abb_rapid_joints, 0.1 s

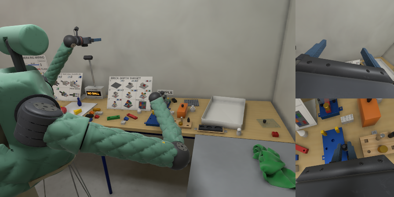R joints 60 20 -73 99 -138 63 32, 819 161 108, 48 45 -75, 69 -73 0, 18. L joints -6 68 51 136 -140 76 39, 548 634 627, 93 37 -7, 37 -93 -2, 110. Torso joints 703. Base. Camera 133 -950 767, 43 82 -39, 87 -49 -9
T_ROB_R: MoveAbsJ [60.5,20.4,-72.9,98.8,-137.7,63.2,32.0], vmax, fine, tool0;
T_ROB_R: g_MoveTo 18.0;
T_ROB_L: MoveAbsJ [-5.5,68.2,51.3,136.4,-140.0,76.0,39.1], vmax, fine, tool0;
T_ROB_L: g_MoveTo 110.0;
Set_torso [703.2];
Set_base [0.0,0.0,0.0];

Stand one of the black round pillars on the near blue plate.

T_ROB_R: MoveAbsJ [59.9,16.5,-73.5,99.1,-140.7,65.6,35.4], vmax, fine, tool0;
T_ROB_R: g_MoveTo 0.0;
T_ROB_L: MoveAbsJ [-5.5,68.3,51.3,136.4,-140.0,76.0,39.2], vmax, fine, tool0;
